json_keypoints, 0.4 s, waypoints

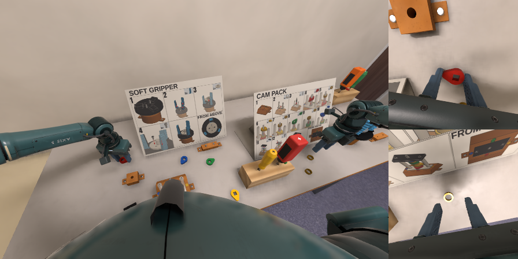R 383 -599 71, 0 -1 -100, 14 -99 1, 45. L 476 261 14, 1 0 -100, 19 98 0, 40. Base. Head -8 47. Camera 108 -11 569, 67 -9 -74, -13 -99 0
{"right": {"points": [383.4, -598.6, 191.0, 379.0, -567.2, 70.8, 388.0, -631.4, 71.2]}, "left": {"points": [475.1, 261.5, 134.0, 481.9, 290.9, 14.0, 470.4, 232.0, 14.0]}, "base": [0.0, 0.0, 0.000], "head": [-0.133, 0.828]}

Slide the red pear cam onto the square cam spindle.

{"left": {"points": [448.9, 229.1, 286.5, 464.9, 250.2, 166.5, 434.0, 208.2, 166.4]}, "base": [-0.3, -0.1, 0.000], "head": [-0.138, 0.836]}
